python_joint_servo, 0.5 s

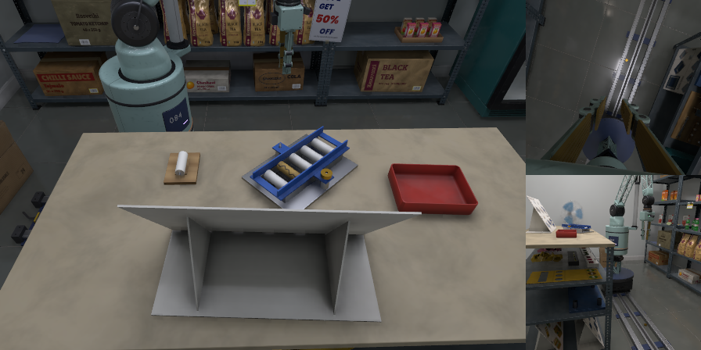R joints -51 30 136 0 14 5, 360 404 801, 0 0 -100, 71 -70 0, 40. Torso joints 18. Base. Camera 997 -743 1495, -38 59 -71, 84 55 1
arm.servo_j([-0.886, 0.527, 2.374, 0.002, 0.237, 0.089])
arm.gripper.move(0.040)
torso.move(0.018)
base.move(0.000, 0.000, 0.000)

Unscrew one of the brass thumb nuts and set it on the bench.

arm.servo_j([-0.826, 0.645, 2.232, -0.016, 0.262, -0.159])
base.move(0.000, 0.000, -0.001)
